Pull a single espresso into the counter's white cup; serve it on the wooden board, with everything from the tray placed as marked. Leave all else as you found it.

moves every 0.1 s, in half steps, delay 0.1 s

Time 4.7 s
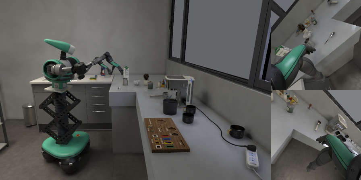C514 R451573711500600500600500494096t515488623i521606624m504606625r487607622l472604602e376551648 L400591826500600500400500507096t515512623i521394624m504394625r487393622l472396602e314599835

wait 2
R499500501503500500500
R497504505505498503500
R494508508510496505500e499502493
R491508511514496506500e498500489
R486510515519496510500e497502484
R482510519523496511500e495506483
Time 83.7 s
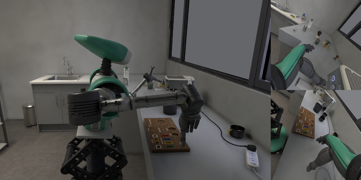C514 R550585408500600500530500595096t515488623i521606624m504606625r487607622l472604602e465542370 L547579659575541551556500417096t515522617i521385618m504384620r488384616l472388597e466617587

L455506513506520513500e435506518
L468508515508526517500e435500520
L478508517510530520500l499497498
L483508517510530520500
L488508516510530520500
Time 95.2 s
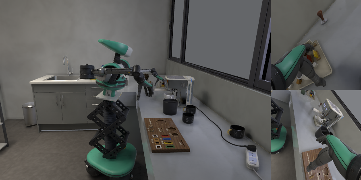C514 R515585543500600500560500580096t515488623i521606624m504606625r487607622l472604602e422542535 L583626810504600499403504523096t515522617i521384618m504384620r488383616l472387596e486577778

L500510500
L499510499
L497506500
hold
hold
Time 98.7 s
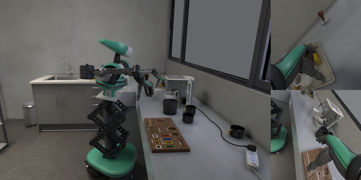C514 R515585543500600500560500580096t515488623i521606624m504606625r487607622l472604602e422542535 L585627809503600495403504522082t515507624i521410626m504411625r488410621l473416610e490578776

L507498499497498500500t500492502i500506500m500502500l499499499
Lt500492502i500506500m500504500r500502500l499500499
L506500497t500492502l499500499
L506500497499500501500t500493501i500504500m500503500r500502500l499498498
Lt500493500i500504499m500503499r500502500
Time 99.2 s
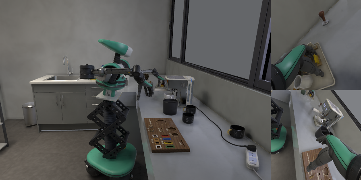C514 R515585543500600500560500580096t515488623i521606624m504606625r487607622l472604602e422542535 L587627808503600494402504521067t515498627i521418626m504414625r488413621l473418611e492578775

L504500499t500492500i500504499m500503499r500502500
Lt500492499i500505499m500504499r500502500
Lt501491499i500505499m500504500r500502500l500504500
Lt501491499i500506500m500504500r500503500l500505500
Lt501491498i500508499m500506500l500506500
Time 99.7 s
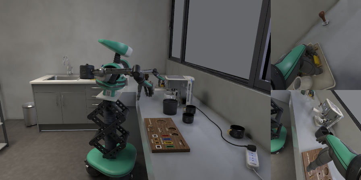C514 R515585543500600500560500580096t515488623i521606624m504606625r487607622l472604602e422542535 L587626808503600493402504521051t515487626i521423625m504419624r488416621l472418609e493579774

Lt500489498i500511499m500508500r500503500l500507500
L501500499499500501500t501484496i500516498m500513499r500503500l500511500
L503500500500500503500t501483496i500517497m500512499r500503500l500511500
L503500500501500504500t501480495i499518497m500510499r500503500l500509500
L501500499t501478495i499519496m500507499r500503500l500506500
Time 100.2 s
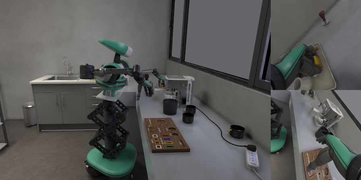C514 R515585543500600500560500580096t515488623i521606624m504606625r487607622l472604602e422542535 L588627808501600493402503521037t516483624i521428625m504434624r488420621l472432609e494579774

Lt501481496i499518497m500503500l500504500
Lt501487498i500515498m500499501r500502500
Lt500491499i500513498m500497502
Lt500494499i500511498m500496501
Lt500497499i499509498
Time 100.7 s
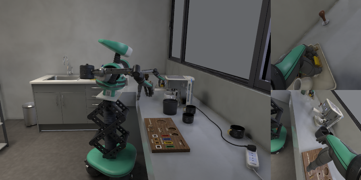C514 R515585543500600500560500580096t515488623i521606624m504606625r487607622l472604602e422542535 L588627808501600493402502521037t515484625i522429626m504435625r488423621l472437609e495578773

L499502490t500496499m500499500
L501502477t501489499m500501500r500501500
L502500460500498500500t502482498i500510498m501502499r500502500
L503500446500496500500t502477496i500512497m501503499
L504500435500494500500t502479496i500513497r500502500e459484520
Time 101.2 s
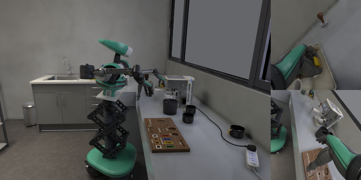C514 R515585543500600500560500580096t515488623i521606624m504606625r487607622l472604602e422542535 L588627801501600494402502519037t515485624i521429626m504435624r488425622l472437609e489579776

L503500428499492501500t502480497i499516497m500504500r500502500l500502500
L501500426499494501500t502483498i499516497
L500500428500494500500t502484498i499515497m500502500
L500500428500494500500t502486498i499513497m500499500
L497502428t502489499i499511498
